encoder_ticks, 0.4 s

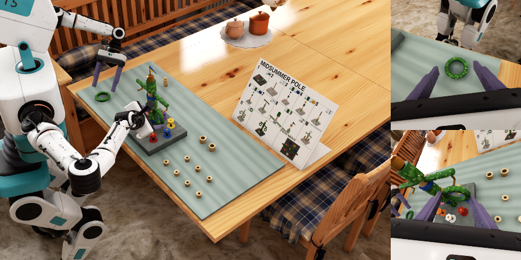R joints 118 75 -123 134 72 -30 -113, 467 -155 196, 57 56 -60, 22 -80 -55, 70. L joints 90 61 -112 80 134 -91 57, 359 302 61, -49 -51 -70, -72 69 0, 91. Torso joints 276. Base. Camera 95 -1437 1351, 29 68 -68, 92 -39 0
3393,2905,648,3571,2866,1709,768,70,3073,2743,769,2962,3573,1010,2697,91,276,0,0,2048

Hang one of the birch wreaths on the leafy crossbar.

3349,2876,671,3557,2814,1721,801,61,3072,2743,769,2961,3573,1010,2696,91,277,0,0,2048
